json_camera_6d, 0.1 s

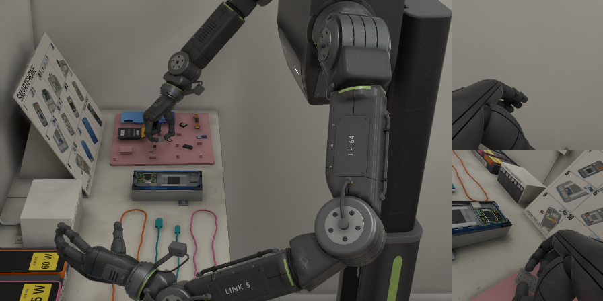R -169 -23 1937, 7 96 28, -84 21 -51, 8, tips 14 23 91, 15 51 93, 5 36 58, -9 35 51, -18 33 47. L -226 130 1255, -42 -59 69, 85 0 52, 81, tips 13 10 103, 18 -89 104, 3 -89 105, -11 -90 102, -24 -88 86. Base. Camera 971, 3 -88 -48
{"right": {"position": [-0.169, -0.023, 1.937], "rotation": [0.545, 0.195, -0.815, -0.836, 0.207, -0.509], "gripper": 0.008, "thumb": [0.014, 0.023, 0.091], "index": [0.015, 0.051, 0.093], "middle": [0.005, 0.036, 0.058], "ring": [-0.009, 0.035, 0.051], "little": [-0.018, 0.033, 0.047]}, "left": {"position": [-0.226, 0.130, 1.255], "rotation": [0.310, -0.809, -0.500, 0.852, 0.002, 0.524], "gripper": 0.081, "thumb": [0.013, 0.010, 0.103], "index": [0.018, -0.089, 0.104], "middle": [0.003, -0.089, 0.105], "ring": [-0.011, -0.090, 0.102], "little": [-0.024, -0.088, 0.086]}, "base": [0.000, 0.000, 0.000]}

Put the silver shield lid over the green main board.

{"right": {"position": [-0.175, -0.004, 1.897], "rotation": [0.417, 0.221, -0.882, -0.908, 0.136, -0.396], "gripper": 0.005, "thumb": [0.014, 0.024, 0.090], "index": [0.015, 0.048, 0.091], "middle": [0.005, 0.036, 0.059], "ring": [-0.009, 0.035, 0.051], "little": [-0.017, 0.033, 0.048]}, "left": {"position": [-0.226, 0.130, 1.255], "rotation": [0.309, -0.809, -0.501, 0.852, 0.001, 0.524], "gripper": 0.081, "thumb": [0.013, 0.010, 0.103], "index": [0.018, -0.089, 0.104], "middle": [0.003, -0.089, 0.105], "ring": [-0.011, -0.090, 0.102], "little": [-0.024, -0.088, 0.086]}, "base": [0.000, 0.000, 0.000]}
